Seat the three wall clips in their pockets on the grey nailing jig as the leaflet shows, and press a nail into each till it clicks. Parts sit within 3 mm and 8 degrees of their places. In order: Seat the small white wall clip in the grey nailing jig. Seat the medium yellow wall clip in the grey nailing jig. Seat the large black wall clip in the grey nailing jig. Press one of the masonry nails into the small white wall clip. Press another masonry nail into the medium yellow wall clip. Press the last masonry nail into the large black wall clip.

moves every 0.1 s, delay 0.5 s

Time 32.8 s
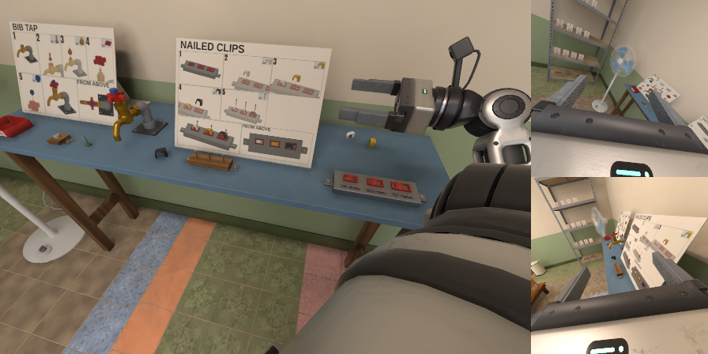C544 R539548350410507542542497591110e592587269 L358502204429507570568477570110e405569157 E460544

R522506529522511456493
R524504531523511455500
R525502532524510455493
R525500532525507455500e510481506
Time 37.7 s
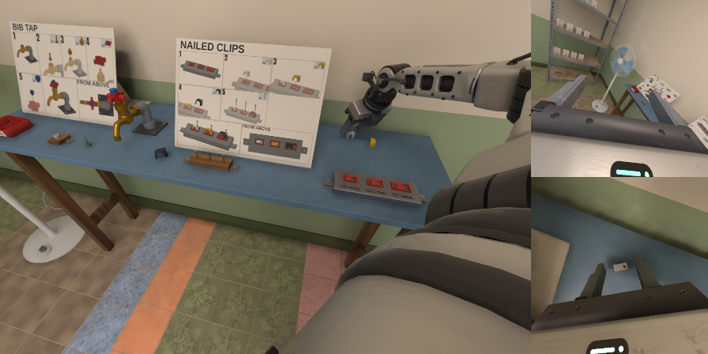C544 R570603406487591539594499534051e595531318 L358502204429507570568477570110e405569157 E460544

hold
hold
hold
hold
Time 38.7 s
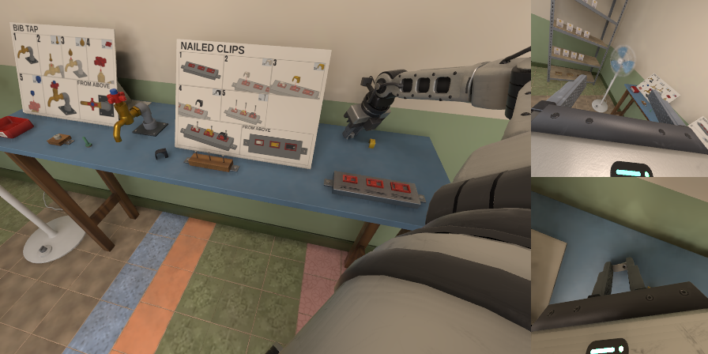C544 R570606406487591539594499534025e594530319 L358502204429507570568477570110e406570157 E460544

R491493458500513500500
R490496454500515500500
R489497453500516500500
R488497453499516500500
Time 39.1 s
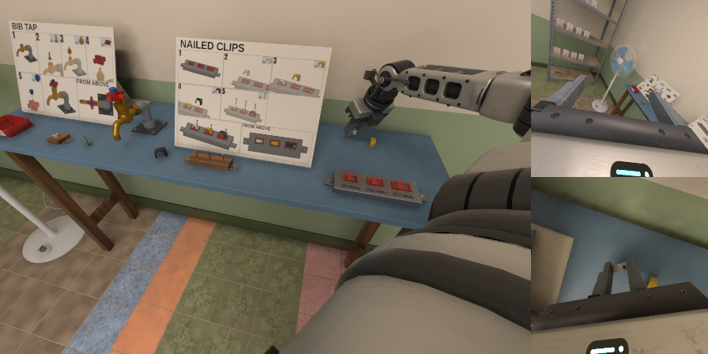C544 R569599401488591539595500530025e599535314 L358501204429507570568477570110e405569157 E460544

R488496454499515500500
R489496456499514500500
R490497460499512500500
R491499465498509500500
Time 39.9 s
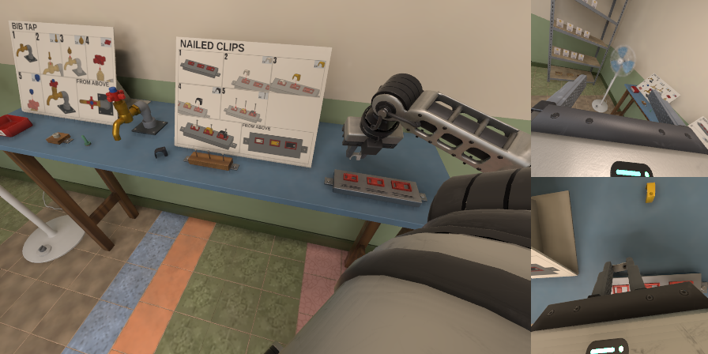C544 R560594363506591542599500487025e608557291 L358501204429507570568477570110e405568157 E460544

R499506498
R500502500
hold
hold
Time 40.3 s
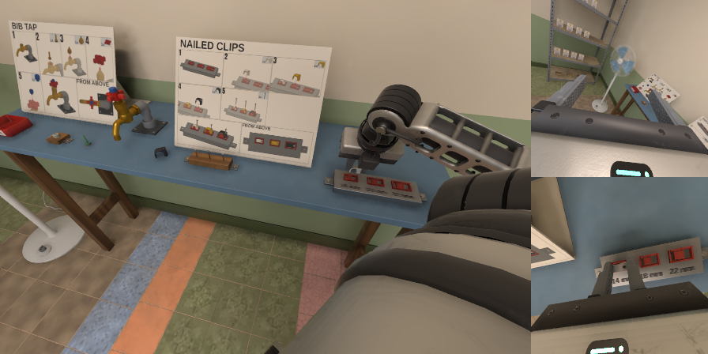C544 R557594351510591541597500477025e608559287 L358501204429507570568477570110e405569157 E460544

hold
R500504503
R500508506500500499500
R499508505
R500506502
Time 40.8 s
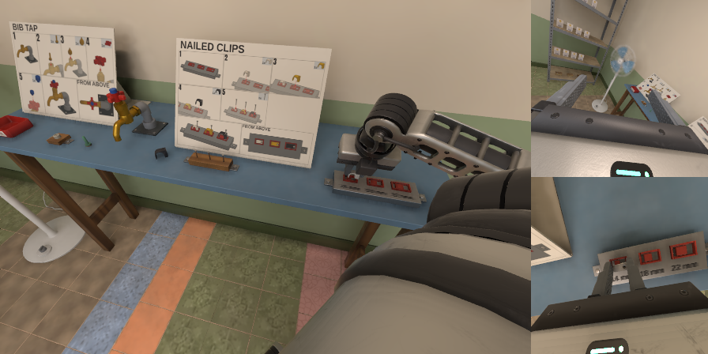C544 R557597351510591540597500476025e608559287 L358502204429507570568477570110e405569157 E460544

R500505500
R500505500
hold
hold
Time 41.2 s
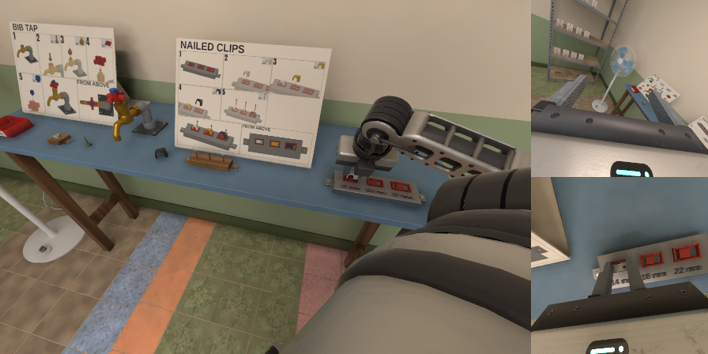C544 R557599352511591540597499476025e608558288 L358502204429507570568477570110e405569157 E460544

R500501500500500500512
hold
R500500500
hold
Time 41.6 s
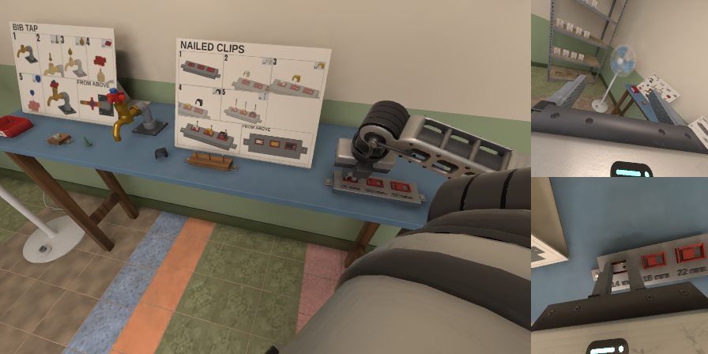C544 R556601352511591540597499476025e608558288 L358502204429507570568477570110e405569157 E460544

hold
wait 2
R500493500
R500486501
R504484506
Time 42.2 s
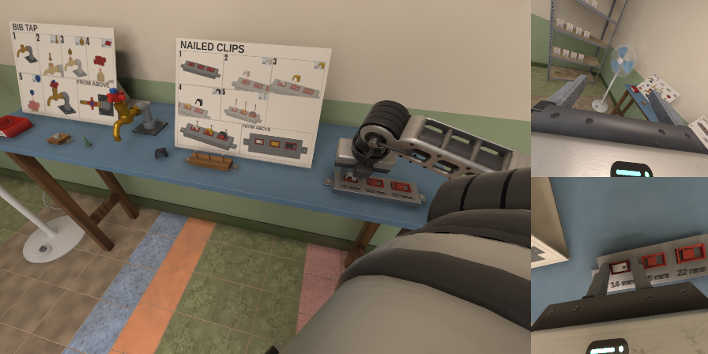C544 R557601352511591540597499476037e608558287 L358502204429507570568477570110e405569157 E460544

R510486513500501500500
R517490524
R523495533500501500500
R527500539500501500500
R528504540500502500497e498491513
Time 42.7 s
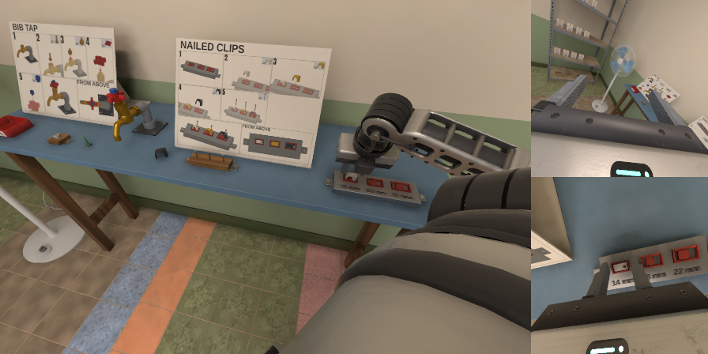C544 R557597353511591540597499477037e608558288 L358502204429507570568477570110e405569157 E460544

R528505540e498489514
R527506539501501500500e497489515
R525505535501501501500
R522503530500501500500
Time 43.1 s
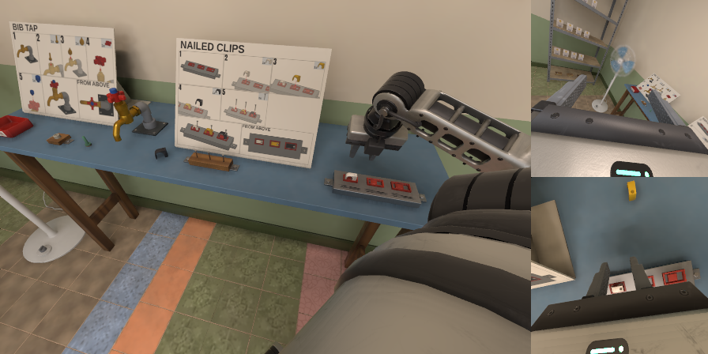C544 R565593365511591540597499475037e607558290 L358502204429507571568477570110e405569157 E460544

R517503524500501500500
R512504518
R507507511
R503508504
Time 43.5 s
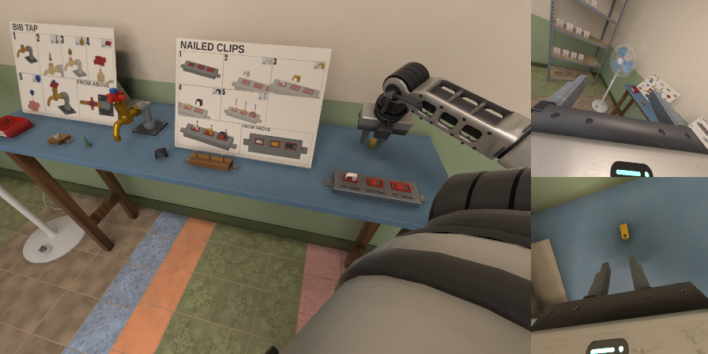C544 R577596382511591539596500473034e606553297 L358502204429507571568477570110e405569157 E460544

R501506501
hold
hold
hold
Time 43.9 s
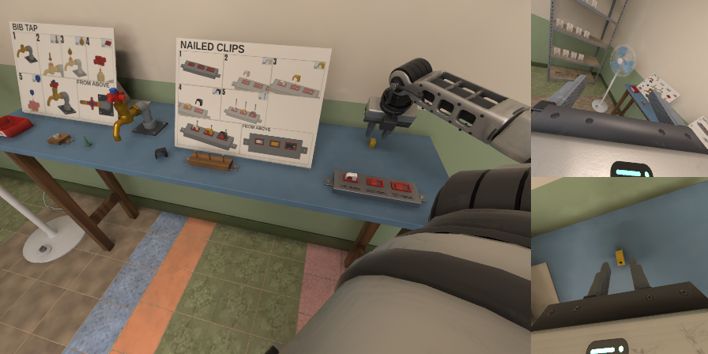C544 R584597392511591539596500472034e604549303 L358502204429507571568477570110e405569157 E460544

hold
R500505502500502500500
R500509503500503500500
R500508503
R500506501
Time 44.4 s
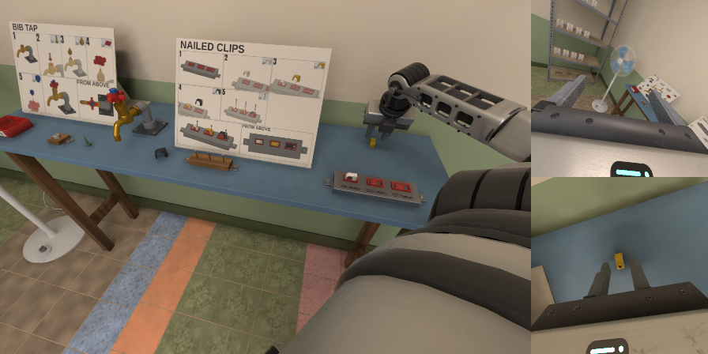C544 R585599392511591539596500472034e604549304 L358502204429507570568477570110e405569157 E460544

R500506500
R500505500500500500466
R500503500
R500502500
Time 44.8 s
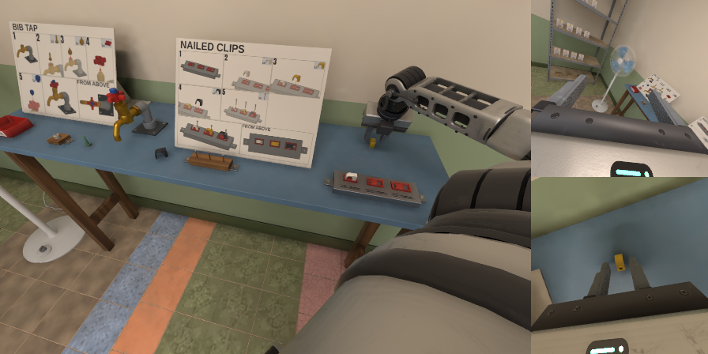C544 R585602393512591539595500469034e604548304 L358502204429507570568477570110e405569157 E460544

R500501500
hold
hold
hold
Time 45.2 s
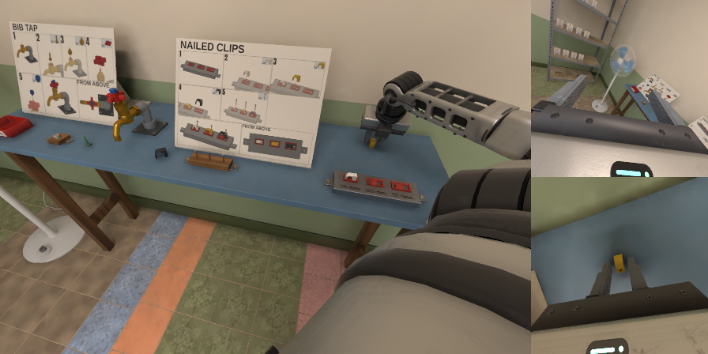C544 R585604393512591539595500469015e603548305 L358502204429507570568477570110e405569157 E460544

hold
R500497500
R500492499
R498486496500494500500
R497483491500488500500
R496485486500485500500
R495489483500483500500
R494492482500482500500
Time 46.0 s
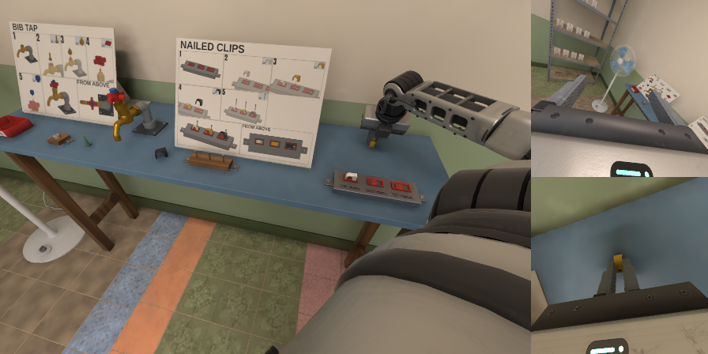C544 R585603393512591539595500469014e603548305 L358502204429507570568477570110e405569157 E460544

R495494481500482500500
R495495482500482500500
R495496483500482500500
R494497483500482500500
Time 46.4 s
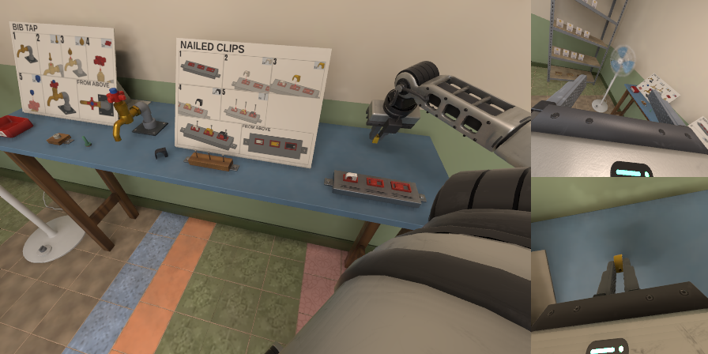C544 R583597389505591541599500488014e605552300 L358502204429507570568477570110e405569157 E460544

R495498483500483500500
R495498483500483500500
R495498484499482500500
R495499484499482500500
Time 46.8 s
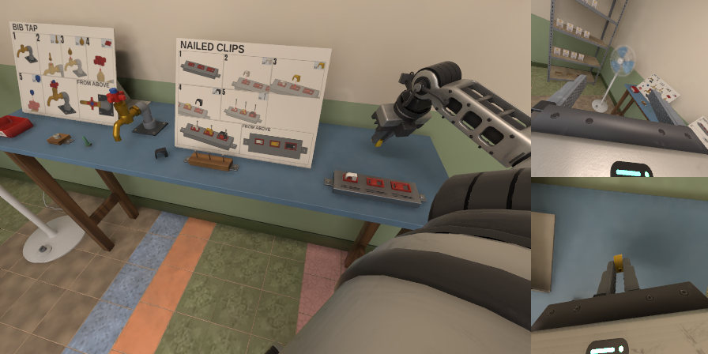C544 R581594380494591541599500516014e607556292 L358502204429507570568477570110e405569157 E460544

R495499484500482500500
R495499483500482500500e498509492
R495499483500482500500e497510493
R495499484500482500500
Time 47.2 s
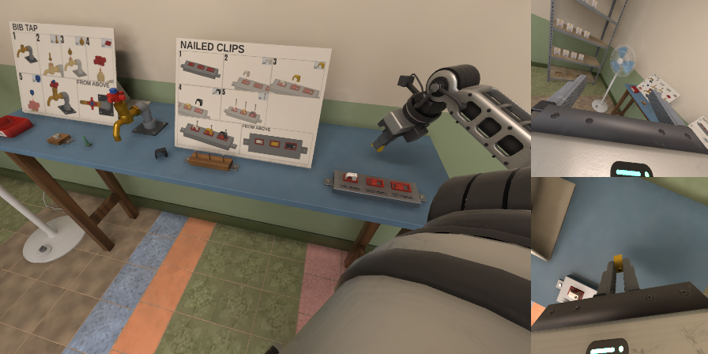C544 R578593373483591538591500542014e609559286 L358502204429507570568477570110e405569157 E460544

R495500484499482500500
R495500483499482500500
R495500482500482500500
R494501482500482500500
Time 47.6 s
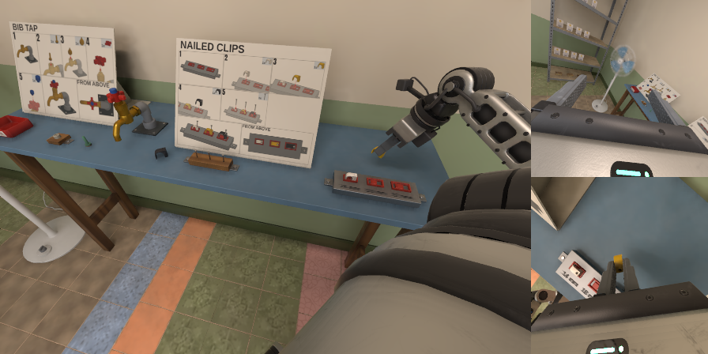C544 R576592365473591531576499565014e609561281 L358502204429507570568477570110e405569157 E460544

R494502481500483500500
R495503481500483500500
R495505482499484500500
R496508489499490500500
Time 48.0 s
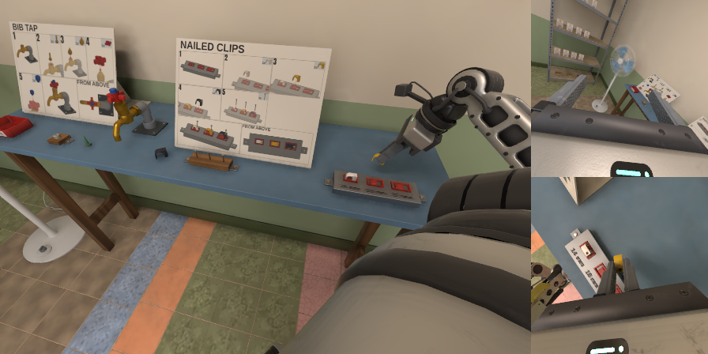C544 R574592358466591523554500584014e609563279 L358502204429507570568477570110e405569157 E460544

R498509495500496500500
R500506498
hold
hold
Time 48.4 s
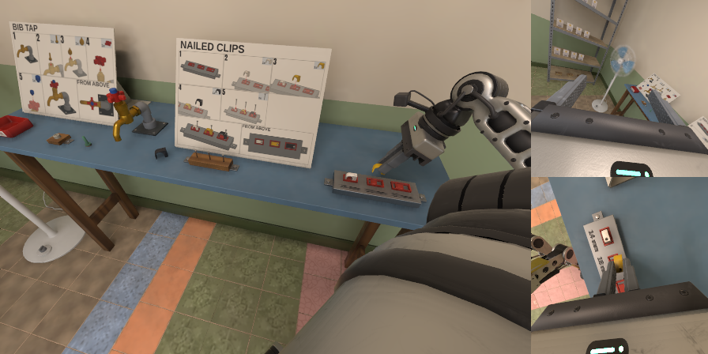C544 R572593349461591513530499595014e609563275 L358502204429507570568477570110e405569157 E460544

hold
hold
R500504501
R500508502499500501500
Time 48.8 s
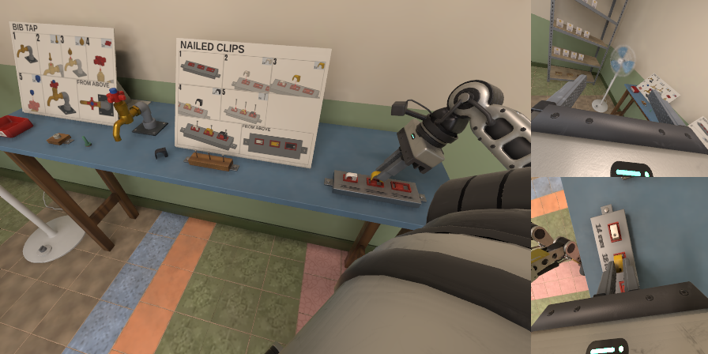C544 R571596347461591510524499597014e609564274 L358502204429507570568477570110e405569157 E460544

R500508501
R500505500500500500500
R500504500
R500504500
R500503500
hold
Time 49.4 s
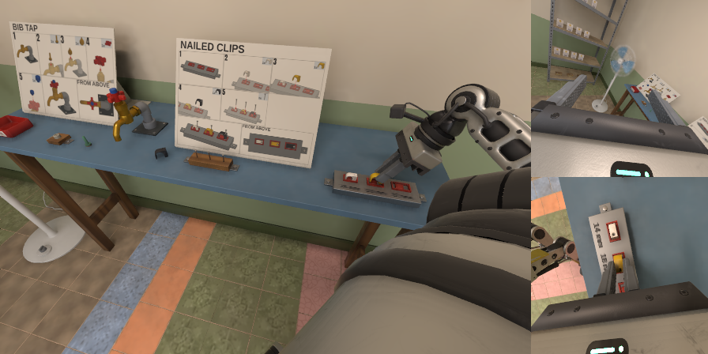C544 R571598347460591509524501597014e609564274 L358502204429507571568477570110e405569157 E460544

hold
R500501500500500500511
hold
hold
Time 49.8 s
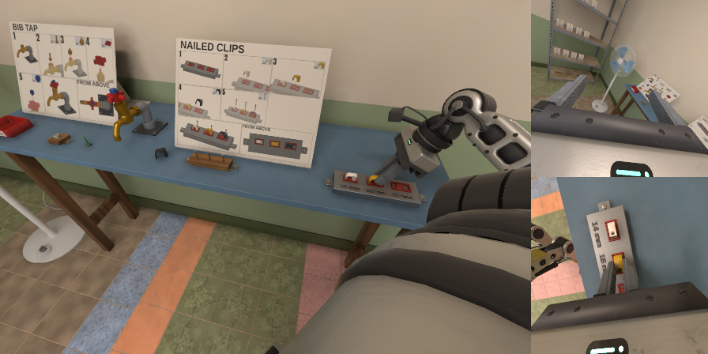C544 R571600348460591510524500597014e609565273 L358502204429507570568477570110e405569157 E460544

hold
hold
hold
hold
Re498504501
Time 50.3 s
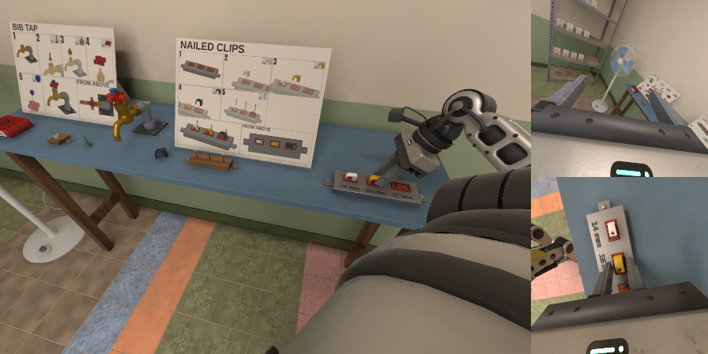C544 R571600347460591510524500597025e609565273 L358502204429507570568477570110e405569157 E460544

Re493513502
Re488520503
Re486521504
R500500500e485520505
Re489515504
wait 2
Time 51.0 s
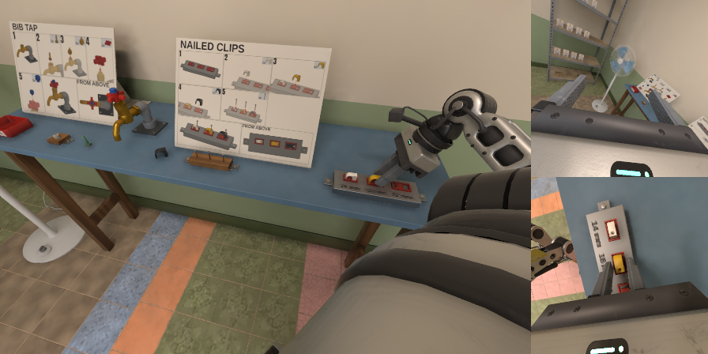C544 R571600347460591510524500597025e607567274 L358502204429507570568477570110e405569157 E460544

hold
hold
R500492500e505492501
R499485500500500500505e510485502
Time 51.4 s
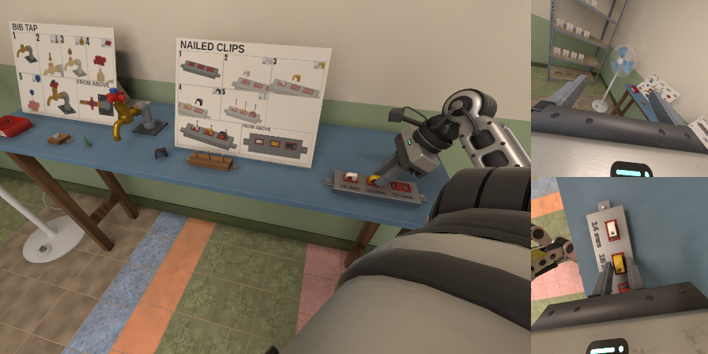C544 R571600348460591510524500597025e601576275 L358502204429507570568477570110e405569157 E460544

R491483502500502500500e511483504
R481483504500503501511e509484508
R468484507500505501500e504488514
R458486509500507501510
R452488510501508501500
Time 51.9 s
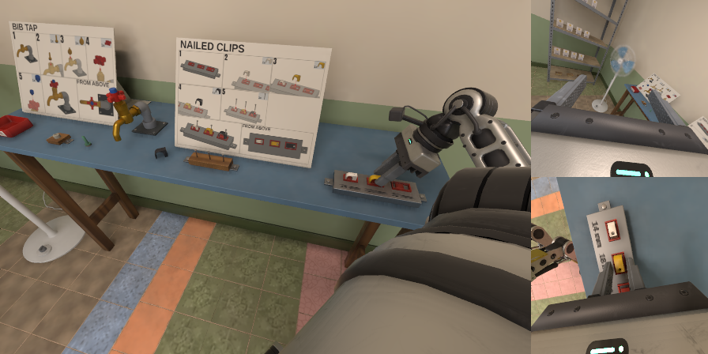C544 R571598347460591510524500597025e602575275 L358502204429507571568477570110e405569157 E460544

R453491510501508501500
R471495506500505501500e494500517
Re492510506
Re491515501
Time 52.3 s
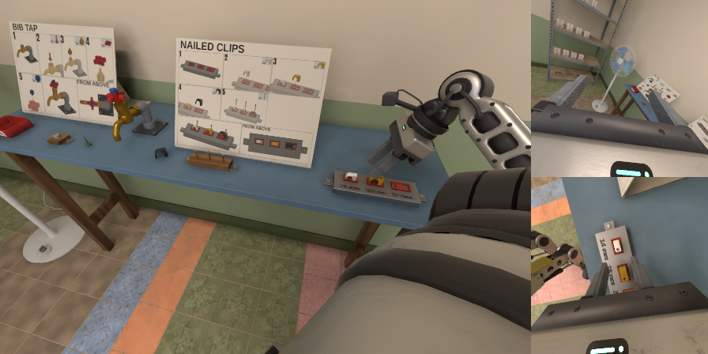C544 R562591349460591512529500596039e606568279 L358502204429507570568477570110e405569157 E460544

R492500502500501501505e491511506
R470498507501505501500e492499518
R453497510501509501500
R448497511501510501500
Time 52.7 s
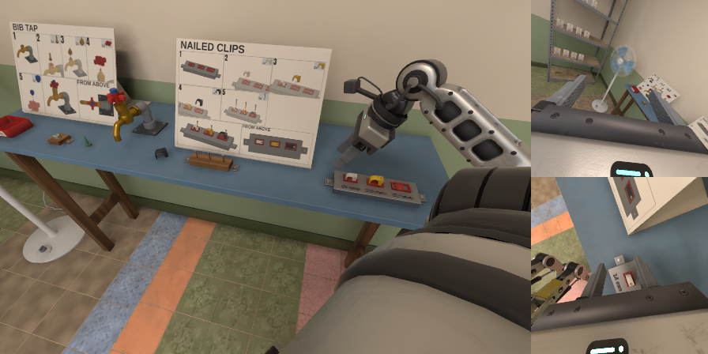C544 R545587353461591516538500592049e604566289 L358502204429507570568477570110e405569157 E460544

R450498510501510501500e487482536
R455499509501509502500e485483533
R458500509501508502500e484483531
R461501509501508502500
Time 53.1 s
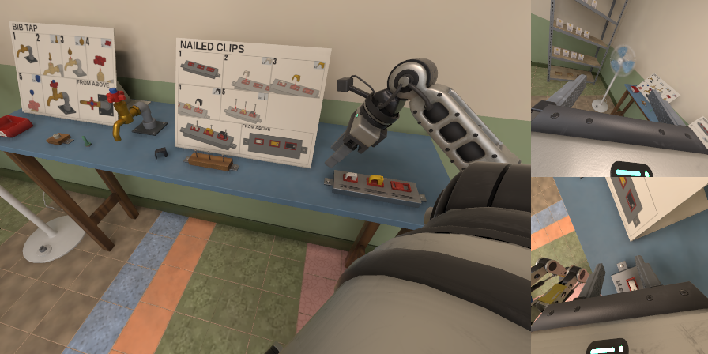C544 R538587354460590518542500591054e600569293 L358502204429507570568477570110e405569157 E460544

R462502509501509502500
R461502509501509501500
R455502509501509501500
R450503510501510502500
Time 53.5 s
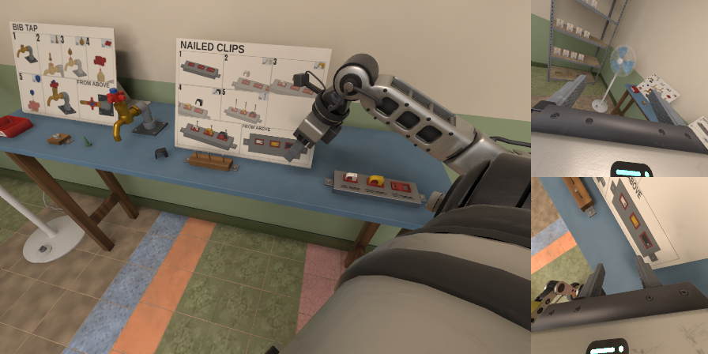C544 R517586359463589525555500584054e595561309 L358502204429507570568477570110e405569157 E460544

R448504511501511502500
R449504511501511501500
R449504510502510501500
R449505510502510501500
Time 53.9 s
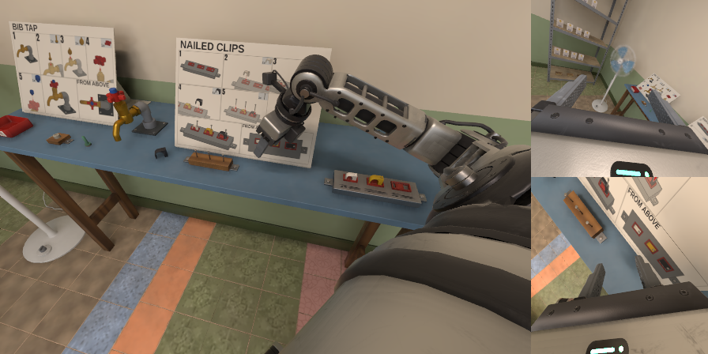C544 R499587363465589530565500576054e582562320 L358502204429507570568477570110e405569157 E460544

R449506511501510501500
R449506511501510501500e451488503
R449506510502510501500e456478505
R452506510502509501500e457473504
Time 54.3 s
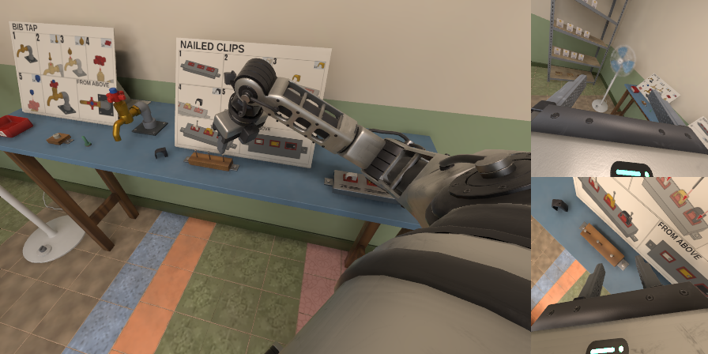C544 R477588367469588537577500564054e556570327 L358502204429507570567477570110e405569157 E460544

R456507510501508501500e459474500
R461507510501507501500e459478494
R468508508500505501500e464483490
R475509505500504501500e472486490
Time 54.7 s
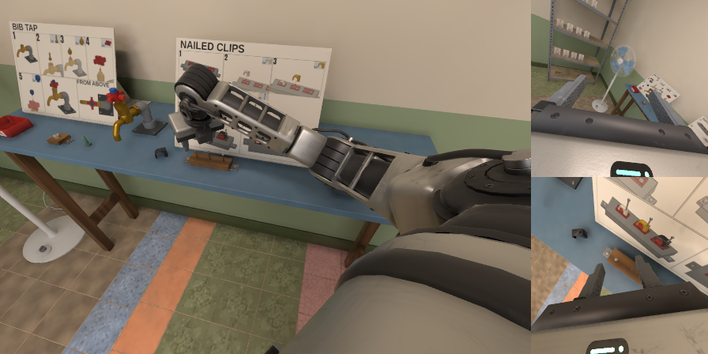C544 R454591372474587543586500552054e533569328 L358502204429507570567477570110e405569157 E460544

R486511503e483493493
R494511502
R498508501
hold
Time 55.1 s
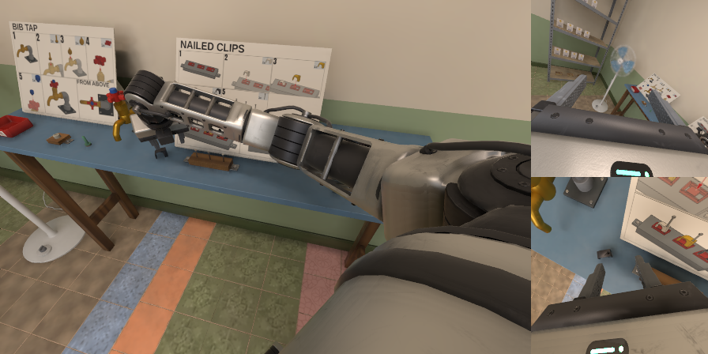C544 R434593376480586548591499540054e513557328 L358502204429507570567477570110e405569157 E460544

hold
hold
hold
R497505504500501500500
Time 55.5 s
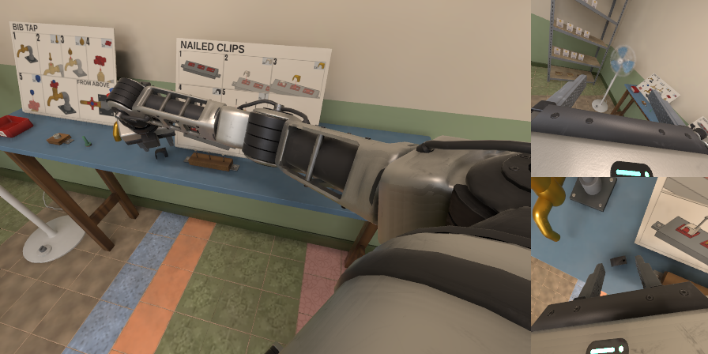C544 R427597378481585549593500537054e504553325 L358502204429507570568477570110e405569157 E460544

R494509507e489492495
R495510505501501501500
R499508502501501501500
R500509500
R500507500500500500460
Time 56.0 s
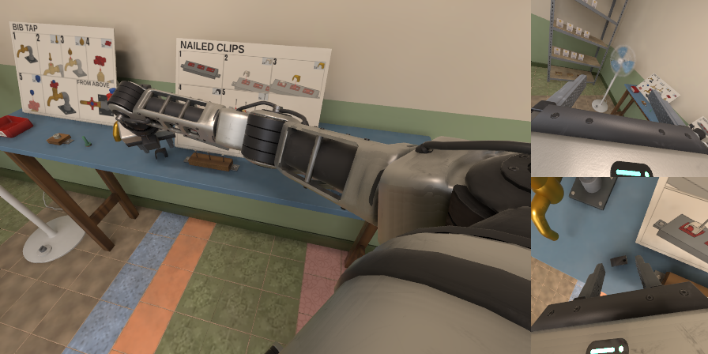C544 R426598378481585548593500537054e504554324 L358502204429507570568477570110e405569157 E460544

R500505500500500500460
R500502500500500500460
R500501500500500500490
R500501500500500500490
